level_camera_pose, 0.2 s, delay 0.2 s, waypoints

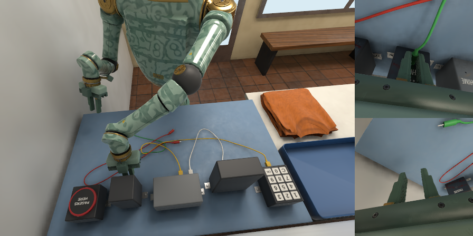R -389 582 486, -16 91 -39, 92 -1 -40, 28. L -201 661 198, 4 93 -38, 100 -1 10, 11. Base. Camera 709, -2 80 59, 100 2 0
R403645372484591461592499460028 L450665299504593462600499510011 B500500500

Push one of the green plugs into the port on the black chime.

R403646371484591461592499460028 L450665300504593464600500510000
